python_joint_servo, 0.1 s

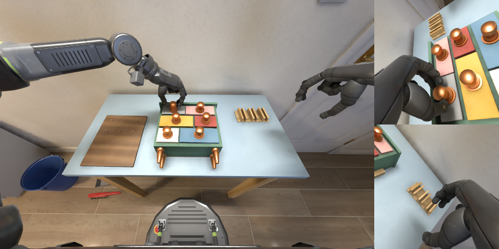R joints 147 88 -107 123 99 -81 19, 381 -345 230, 0 0 -100, 94 33 0, 55, tips 15 12 125, 24 81 125, 6 82 125, -10 40 66, -22 39 59. L joints 116 37 -104 99 117 -51 -21, 488 54 137, -1 1 -100, -26 97 1, 30, tips 15 -24 124, 24 -69 126, 6 -69 125, -10 -41 62, -22 -39 56. Torso joints 213. Base. Head 0 46. Camera 133 -1 470, 60 0 -80, 0 -100 0
right.servo_j([2.562, 1.536, -1.863, 2.151, 1.721, -1.421, 0.324])
right.gripper.move(0.055)
right.move_thumb(0.015, 0.012, 0.125)
right.move_index(0.024, 0.081, 0.125)
right.move_middle(0.006, 0.082, 0.125)
right.move_ring(-0.010, 0.040, 0.066)
right.move_little(-0.022, 0.039, 0.059)
left.servo_j([2.030, 0.651, -1.821, 1.723, 2.048, -0.888, -0.362])
left.gripper.move(0.030)
left.move_thumb(0.015, -0.024, 0.124)
left.move_index(0.024, -0.069, 0.126)
left.move_middle(0.006, -0.069, 0.125)
left.move_ring(-0.010, -0.041, 0.062)
left.move_little(-0.022, -0.039, 0.056)
torso.move(0.213)
base.move(0.000, 0.000, 0.000)
head.move(0.001, 0.801)

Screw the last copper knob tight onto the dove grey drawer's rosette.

right.servo_j([2.567, 1.534, -1.857, 2.149, 1.726, -1.427, 0.324])
right.move_thumb(0.015, 0.011, 0.125)
right.move_little(-0.021, 0.039, 0.059)
left.servo_j([2.206, 0.642, -2.006, 1.870, 1.807, -0.721, 0.212])
left.move_middle(0.006, -0.068, 0.125)
left.move_ring(-0.010, -0.040, 0.064)
left.move_little(-0.021, -0.039, 0.059)
torso.move(0.210)
